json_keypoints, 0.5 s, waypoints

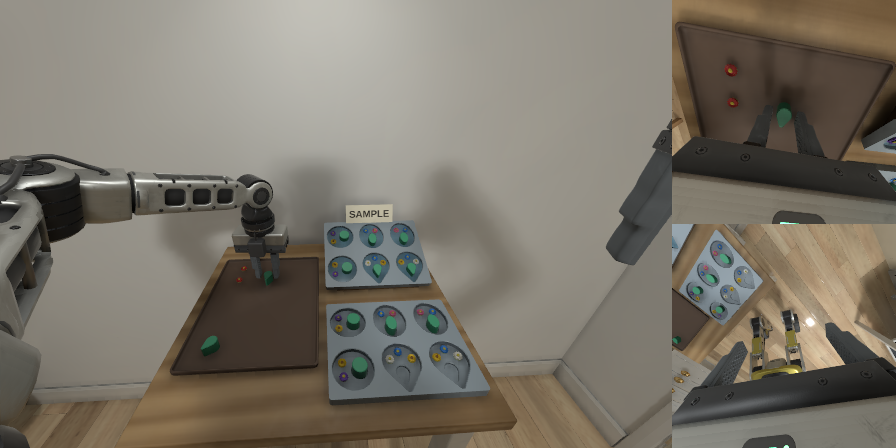R 344 -138 334, 0 0 -100, 0 -100 0, 110. L 474 400 32, 0 0 -100, 43 -90 0, 32. Base. Camera 121 40 431, 78 39 -49, 44 -90 0
{"right": {"points": [343.5, -138.0, 453.7, 343.6, -72.9, 333.8, 343.6, -202.9, 333.7]}, "left": {"points": [473.5, 400.1, 151.7, 485.0, 376.2, 31.8, 462.9, 423.0, 31.6]}, "base": [0.0, 0.0, 0.000]}

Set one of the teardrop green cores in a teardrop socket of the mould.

{"right": {"points": [343.6, -137.9, 453.1, 343.7, -72.8, 333.1, 343.8, -202.8, 333.0]}, "left": {"points": [473.6, 400.1, 151.8, 481.6, 383.5, 31.9, 466.3, 415.8, 31.7]}}
